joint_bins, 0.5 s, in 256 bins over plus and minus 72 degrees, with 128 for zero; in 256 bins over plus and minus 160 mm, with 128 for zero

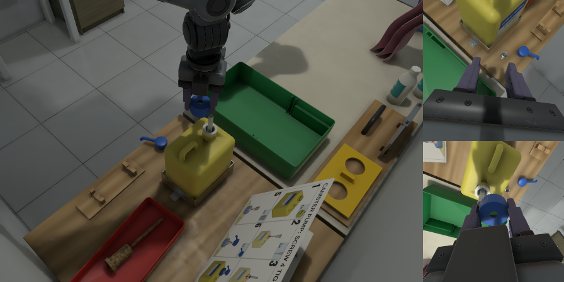R joints 94 29 -113 102 -69 -1 -151, 459 -144 281, 0 0 -100, -74 -68 0, 48. L joints 63 28 -122 113 0 -49 -97, 347 -32 168, 44 -48 -76, -74 -67 0, 45. Torso joints 619. Base. Camera 849 -504 887, -40 42 -82, 65 75 7

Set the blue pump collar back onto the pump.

127 121 128 118 129 131 124 103 128 128 128 128 128 128 128 123 129 128 128 128
